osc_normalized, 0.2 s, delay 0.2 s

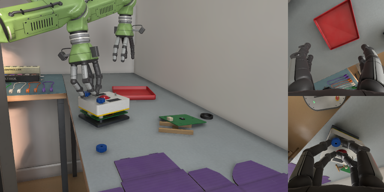R 307 90 92, 20 -2 -98, 10 100 0, 19, tips 19 -17 147, 18 18 146, -18 6 146, -18 -5 146. L 297 444 170, 0 0 -100, 0 -100 0, 126, tips 18 74 147, 18 -74 147, -18 -74 147, -18 74 147. Base. Camera 632 -545 270, -22 94 -26, 97 24 4

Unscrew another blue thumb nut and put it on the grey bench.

[-0.031, 0.035, 0.000, -0.006, -0.014, 0.705, 0.93, 0.000, 0.000, 0.000, 0.000, 0.000, 0.000, 0.000, 0.000, 0.000, 0.000, 0.000, 0.000, 0.000, 0.000, 0.000, 0.000, 0.000, 0.000, -1.00, 0.000, 0.000, 0.000, 0.000, 0.000, 0.000, 0.000, 0.000, 0.000, 0.000, 0.000, 0.000, 0.000, 0.000, 0.000]
